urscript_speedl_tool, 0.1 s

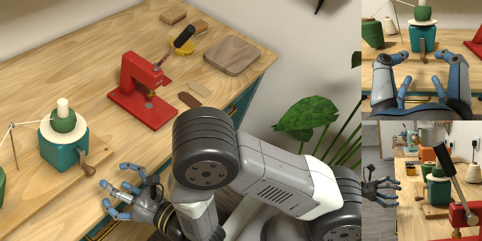R -6 688 456, -79 21 58, 54 69 48, 70, tips 0 -42 123, 42 0 123, 0 41 124, -41 0 124. Camera 1618, 14 70 70, 98 -20 0

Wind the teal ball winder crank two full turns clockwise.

speedl(in_tool([0.004, -0.006, -0.008, 0.00, 0.00, 0.00]), a=5)
rq_move(113)
set_thumb([0.000, 0.000, 0.000])
set_index([0.000, 0.000, 0.000])
set_middle([0.000, 0.000, 0.000])
set_ring([0.000, 0.000, 0.000])
